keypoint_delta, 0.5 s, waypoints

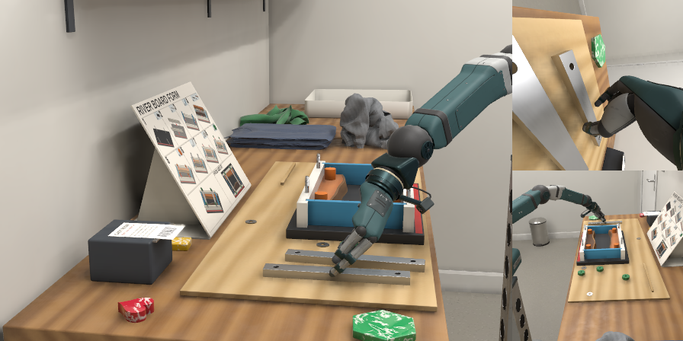R 129 425 1138, -59 80 11, -18 1 -98, 25, tips 15 19 125, 15 75 126, 6 44 74. Base. Camera 462, 0 23 97, 100 1 0

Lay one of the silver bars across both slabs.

R500512500499500495500500504t500503500i500496500m500500500
